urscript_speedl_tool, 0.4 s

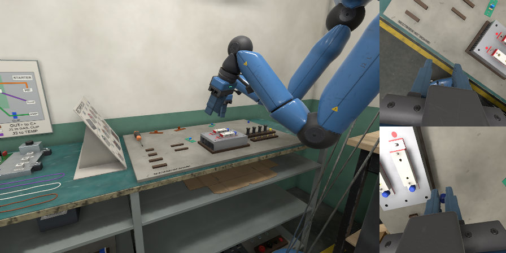R 177 233 1025, -8 99 6, -41 -9 91, 13. L 84 135 678, -32 91 27, 65 0 76, 38. Base. Camera 386, 0 28 96, 100 1 0

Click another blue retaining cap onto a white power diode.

speedl(in_tool([0.172, -0.122, 0.040, 0.15, -0.09, 0.00]), a=5) # right
rq_move(240) # right
speedl(in_tool([0.000, 0.000, 0.000, 0.00, 0.00, 0.00]), a=5) # left
rq_move(153) # left
set_base([0.000, 0.000, 0.000])
